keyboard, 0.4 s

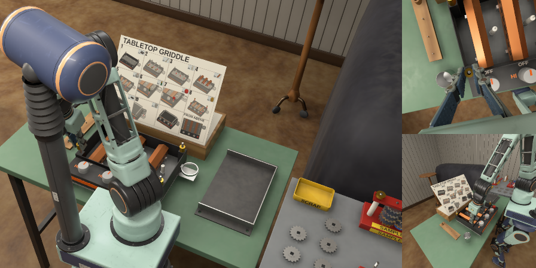R -336 1107 1053, 10 97 23, 92 0 -39, 18. Base. Camera 1241, 5 70 71, 100 -8 0

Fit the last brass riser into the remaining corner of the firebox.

> f10 x4
